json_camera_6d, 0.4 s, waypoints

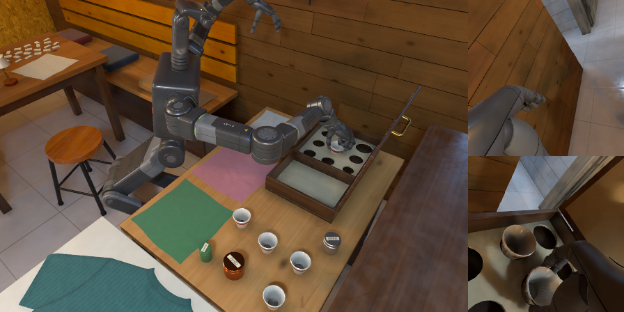R 422 -38 1293, 3 75 66, 100 4 -9, 48, tips 16 15 124, 24 77 125, 6 77 125, -10 41 61, -21 40 55. L 143 -579 1466, 2 75 66, -100 5 -3, 96, tips 15 12 123, 21 -106 124, 4 -106 125, -13 -107 122, -28 -104 102. Base. Camera 899, -2 -75 -67
{"right": {"position": [0.422, -0.038, 1.293], "rotation": [0.092, -0.663, 0.742, 0.995, 0.042, -0.087], "gripper": 0.048, "thumb": [0.016, 0.015, 0.124], "index": [0.024, 0.077, 0.125], "middle": [0.006, 0.077, 0.125], "ring": [-0.010, 0.041, 0.061], "little": [-0.021, 0.040, 0.055]}, "left": {"position": [0.143, -0.579, 1.466], "rotation": [0.055, 0.662, -0.747, -0.998, 0.053, -0.026], "gripper": 0.096, "thumb": [0.015, 0.012, 0.123], "index": [0.021, -0.106, 0.124], "middle": [0.004, -0.106, 0.125], "ring": [-0.013, -0.107, 0.122], "little": [-0.028, -0.104, 0.102]}, "base": [0.000, 0.000, 0.000]}

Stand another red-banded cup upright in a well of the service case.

{"right": {"position": [0.422, -0.039, 1.293], "rotation": [0.092, -0.664, 0.742, 0.995, 0.042, -0.087], "gripper": 0.054, "thumb": [0.015, 0.012, 0.124], "index": [0.024, 0.081, 0.125], "middle": [0.007, 0.081, 0.125], "ring": [-0.010, 0.041, 0.062], "little": [-0.022, 0.040, 0.057]}, "left": {"position": [0.143, -0.580, 1.467], "rotation": [0.055, 0.663, -0.747, -0.998, 0.053, -0.026], "gripper": 0.096, "thumb": [0.015, 0.012, 0.123], "index": [0.021, -0.106, 0.124], "middle": [0.004, -0.106, 0.125], "ring": [-0.013, -0.107, 0.122], "little": [-0.028, -0.104, 0.102]}, "base": [0.000, 0.000, 0.000]}
